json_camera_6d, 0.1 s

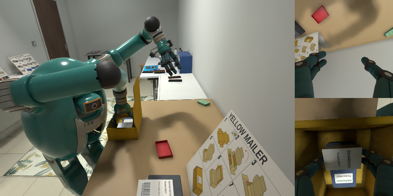R -128 158 962, 7 91 40, -100 4 8, 88, tips 0 -56 145, 12 49 147, -12 49 146. L 137 -140 818, 50 86 13, 44 -37 81, 88, tips 0 53 145, 12 -52 146, -12 -52 147. Base. Camera 1357, -7 -92 -39
{"right": {"position": [-0.128, 0.158, 0.962], "rotation": [-0.056, 0.402, -0.914, -0.996, 0.040, 0.079], "gripper": 0.088, "thumb": [0.000, -0.056, 0.145], "index": [0.012, 0.049, 0.147], "middle": [-0.012, 0.049, 0.146]}, "left": {"position": [0.137, -0.140, 0.818], "rotation": [-0.747, 0.348, 0.567, 0.443, -0.375, 0.814], "gripper": 0.088, "thumb": [0.000, 0.053, 0.145], "index": [0.012, -0.052, 0.146], "middle": [-0.012, -0.052, 0.147]}, "base": [0.000, 0.000, 0.000]}

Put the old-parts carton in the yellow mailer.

{"right": {"position": [-0.128, 0.158, 0.962], "rotation": [-0.057, 0.401, -0.914, -0.996, 0.040, 0.079], "gripper": 0.098, "thumb": [0.000, -0.059, 0.145], "index": [0.012, 0.056, 0.147], "middle": [-0.012, 0.057, 0.146]}, "left": {"position": [0.137, -0.140, 0.818], "rotation": [-0.747, 0.347, 0.567, 0.443, -0.375, 0.814], "gripper": 0.088, "thumb": [0.000, 0.053, 0.145], "index": [0.012, -0.052, 0.147], "middle": [-0.012, -0.052, 0.147]}, "base": [0.000, 0.000, 0.000]}
